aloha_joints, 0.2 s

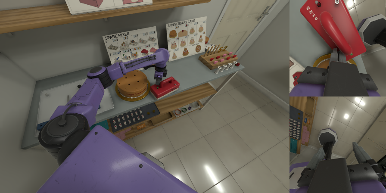R joints 162 74 58 118 8 -152 110, 341 -319 375, 0 0 -100, 0 -100 0, 94. L joints 72 38 109 80 -66 -117 5, 585 214 81, 0 0 -100, -96 -29 0, 7. Torso joints 779. Base. Head 31 55. Camera 112 37 624, 49 29 -82, 52 -86 0
[1.253, 0.659, 1.910, 1.390, -1.158, -2.039, 0.080, 0.08, 2.832, 1.285, 1.004, 2.055, 0.147, -2.655, 1.916, 1.00, 0.779, 0.000, 0.000, 0.000, 0.542, 0.962]

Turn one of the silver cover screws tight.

[1.206, 0.642, 1.984, 1.389, -1.177, -2.094, -0.494, 0.00, 2.833, 1.285, 1.004, 2.055, 0.148, -2.655, 1.916, 1.00, 0.779, 0.000, 0.000, 0.000, 0.539, 0.962]
